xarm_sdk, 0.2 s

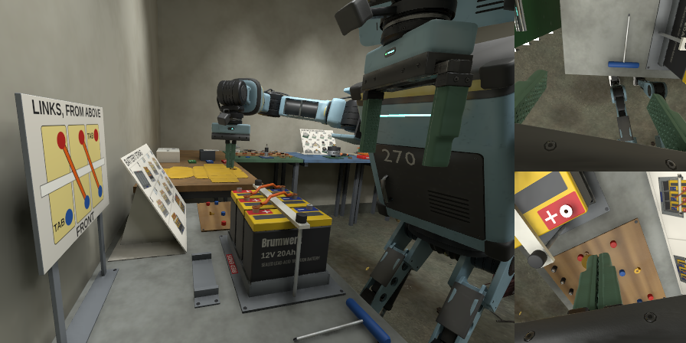R 499 -326 233, 0 -1 -100, 93 -38 0, 0. L 471 176 334, -1 0 -100, -34 -94 0, 110. Base. Camera 751 364 352, -44 -88 -19, -90 44 5
right.set_servo_cartesian([498.6, -325.8, 233.1, 179.8, 0.5, 67.9])
right.set_gripper_position(2)
left.set_servo_cartesian([470.6, 176.3, 333.6, 179.9, 0.4, -20.1])
left.set_gripper_position(846)
base.move(0.0, 0.0, 0.0)

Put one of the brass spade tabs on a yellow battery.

right.set_servo_cartesian([500.2, -289.8, 231.1, 179.8, 0.0, 75.9])
right.set_gripper_position(0)
left.set_servo_cartesian([470.3, 176.1, 333.4, 179.9, 0.4, -20.1])
base.move(0.2, 0.0, 0.0)
